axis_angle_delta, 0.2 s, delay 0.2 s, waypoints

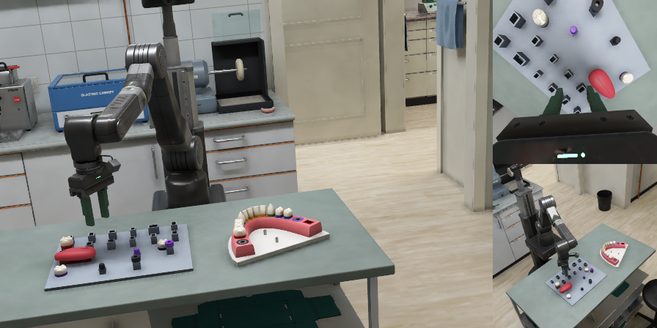R 625 -218 979, 0 1 -100, 82 -57 -1, 45. Base. Camera 2191 44 1567, -95 7 -30, 10 99 -8

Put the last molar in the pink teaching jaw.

position: 0.3 -7.1 -1.0; rotation: 0.00 0.00 1.00 29.5
base: 0.0 0.0 0.0
